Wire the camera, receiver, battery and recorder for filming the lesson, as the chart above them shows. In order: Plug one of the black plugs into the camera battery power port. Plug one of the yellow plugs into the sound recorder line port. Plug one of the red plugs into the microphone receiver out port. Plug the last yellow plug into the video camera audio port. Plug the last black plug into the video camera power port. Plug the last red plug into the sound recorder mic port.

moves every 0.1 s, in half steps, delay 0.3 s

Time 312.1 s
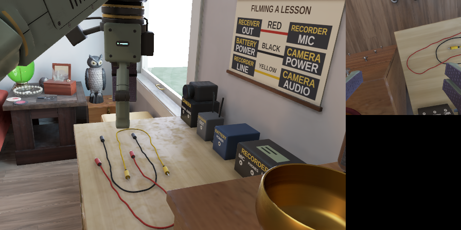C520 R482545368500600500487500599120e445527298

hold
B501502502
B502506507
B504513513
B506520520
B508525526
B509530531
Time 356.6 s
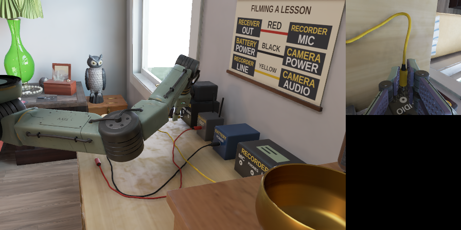C520 R509599514490586551471449581012e475574407

hold
R503500500
R507500502
R510500503
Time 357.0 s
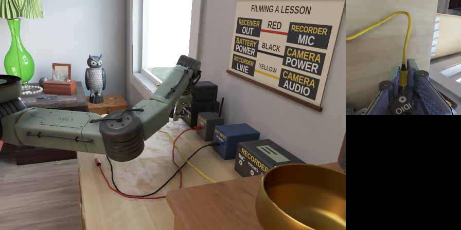C520 R509599515489586551470449580012e475574408

R510500503
R510500503
R511500504
R511500504
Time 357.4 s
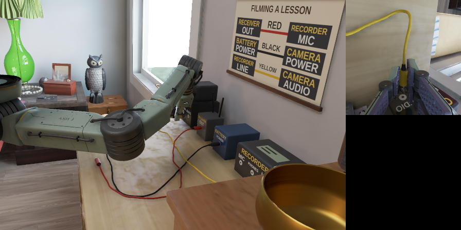C520 R510599515489586551470449580012e475574409

R511500504
R512500503
R510500503
R511500504
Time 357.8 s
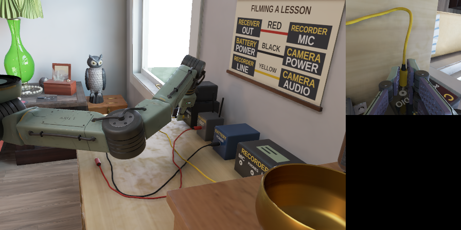C520 R513599516489586551470449580012e476574411

R511500504
R514500505
R515500506
R514500505
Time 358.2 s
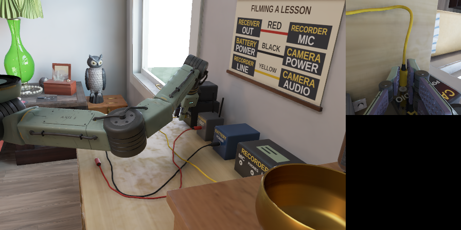C520 R515599517489586551470449580012e476574413

R514502505
R515502506
R514502505
R511502504
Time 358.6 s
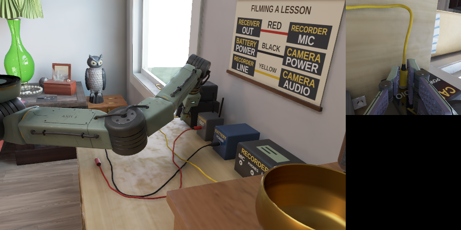C520 R516599517488586550470449581012e477574415

hold
hold
R504502502
R497502500
R496502498
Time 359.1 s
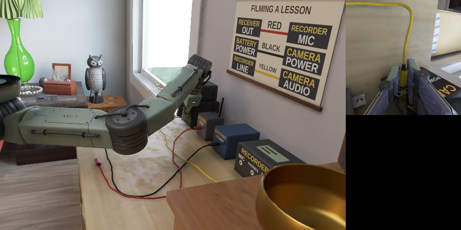C520 R517599518488586550470449581012e477574415

hold
R497500500
hold
R497500500500500500510
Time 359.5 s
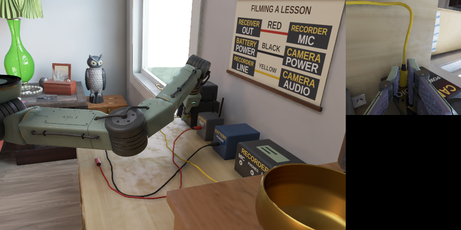C520 R517599518489586551470449580012e477574414

hold
R500500500
hold
hold
hold
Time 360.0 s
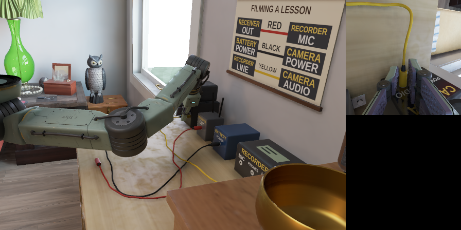C520 R517599518490585551470449580016e477574414

R496496495500498500500e499494496
R490490490500496500500e498490491
R477480480498490501500e495490484
R464474470496482501500e495488484
R448470462492472496500e495482484
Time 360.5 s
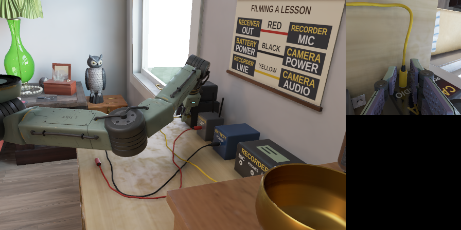C520 R517599517489585551470449580022e477574414

R431472457488460494520e494482482
R422482454485450494500e495480486
R414492450484444492500e495482486
R411500450485444491500e493490480
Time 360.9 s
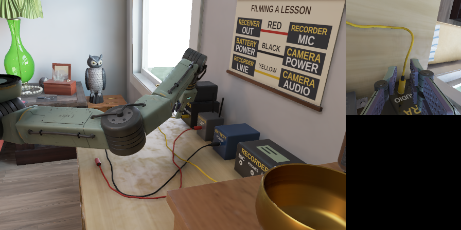C520 R509593511484587546458451577022e475571409

R411502450487442490500e493492480
R413506449489442489500e486472473
R411506450489442489500e479448466
R413504449490444487500e476448465
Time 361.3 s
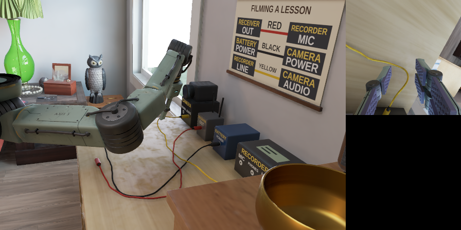C520 R491591501476593529429463559042e474568405

R414506450492442486500e474452467
R415510452493442485500e473458465
R421512457496444485500e480478475
R430518461499446486500
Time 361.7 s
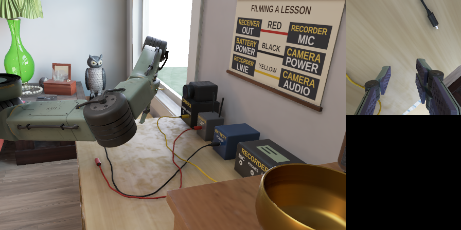C520 R472592490477597511407475526042e470559398

R440520465500450487500
R455518474500460490500e488494481
R471512485500472493500e483472485
R484508492e487478490
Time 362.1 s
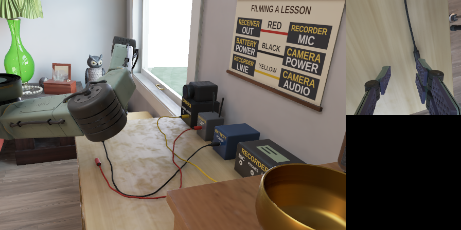C520 R455595480488599501402488486042e465555391

R496502498500496500500
hold
hold
R500506500498500501481
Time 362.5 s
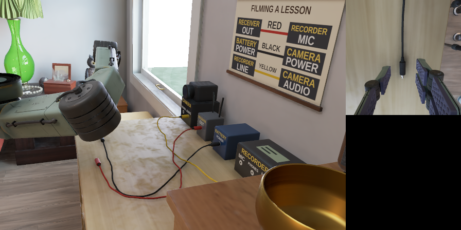C520 R448598476494600499407494465042e462552388

R500514500
R500522500
R500528500501502502500
R502530499
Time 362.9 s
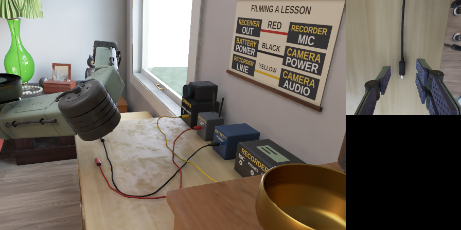C520 R448598476494600498407494464041e463552388

R499526498
R499518498
R500510500
hold
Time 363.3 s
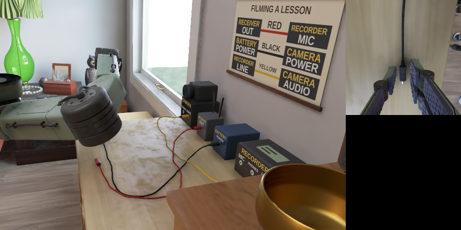C520 R448604476493600499407493465023e463555388

hold
R500500500500500500477
hold
hold
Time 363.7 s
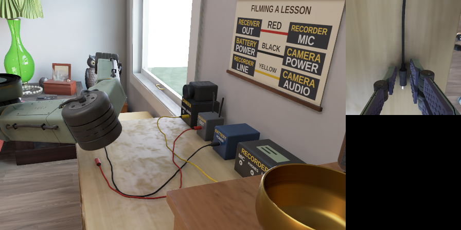C520 R448607476493600499407493465023e463557387

hold
hold
hold
hold
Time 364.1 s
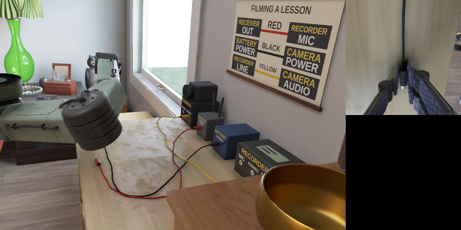C520 R448607476493600499407493465013e463557387

hold
hold
hold
R502492503499502498500
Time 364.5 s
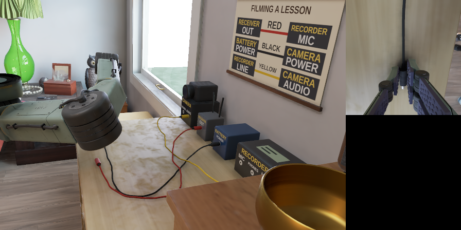C520 R448607476493600499407493465012e463557387

R508484507500506497500
R517470515502512496500e497472510
R524458522502518493500e497462515
R534458534503528490500e500456526
R547462545502538486500e501450537
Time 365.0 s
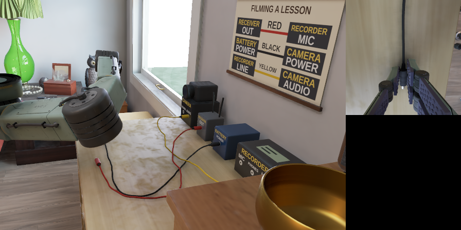C520 R449605476494600499406494467012e464556388

R558470556501544482500e505448549
R566476563501550479500e519474561
R569482563500552477500e523484573
R571486566497556477500e527492585
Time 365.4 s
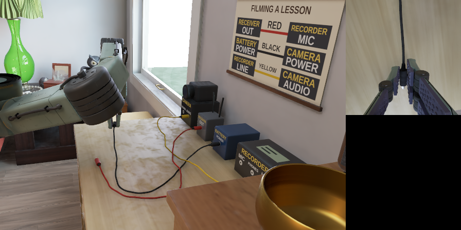C520 R458595485503600500400503492012e463546394

R568494566496554478500e520486591
R567502564493552478500
R569508563491554479500
R571512566489554479500
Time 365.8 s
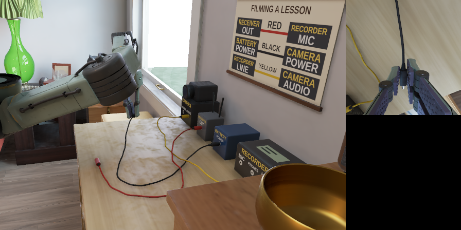C520 R471592498516599496405516527012e468541410

R569514563487552480500
R566514563487552483500e494508623
R560516558486548485500e489518617
R553520553487542487500e481520613
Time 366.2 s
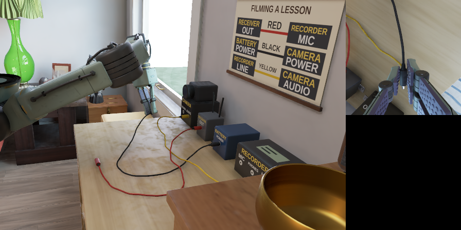C520 R488593514526594478430534563012e470537433

R543520545489534489500e479524597
R531516534491526492500e483530579
R521512521494518495500e487526558
R513510513496510498500
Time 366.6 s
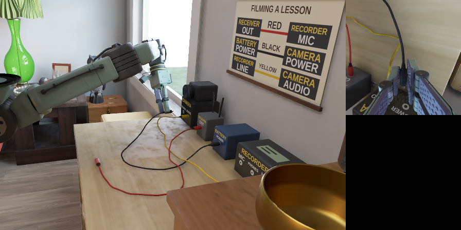C520 R501597526523588459460547579012e467541460

R506506508497504500500
R504504502
hold
hold
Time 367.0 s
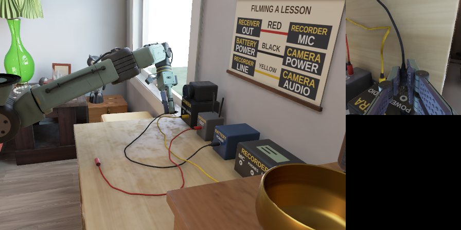C520 R504598531520586453471551581012e464546473

hold
hold
R504500502
R508500504
R511500504
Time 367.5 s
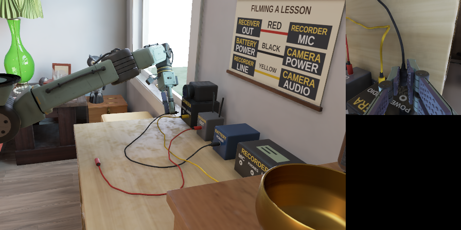C520 R505599531520586453471551581012e464547474

R511500504
R512500503
R511500504500500497500
R510500503
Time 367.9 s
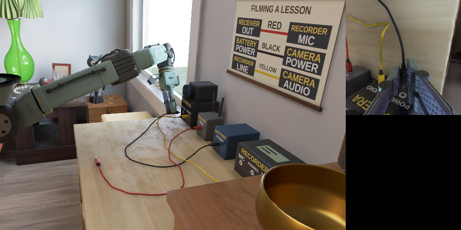C520 R506599531520586453471551581012e463548476

R510500503
R511500504
R511500504
R512500503
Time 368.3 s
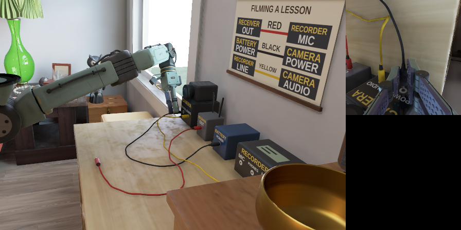C520 R509599532521586453471552581012e463549477

R514500505
R514500505
R514500505
R516500505
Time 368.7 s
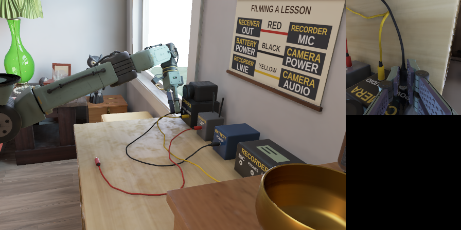C520 R510599533520586452471551581012e462550479

hold
R511500504
hold
hold
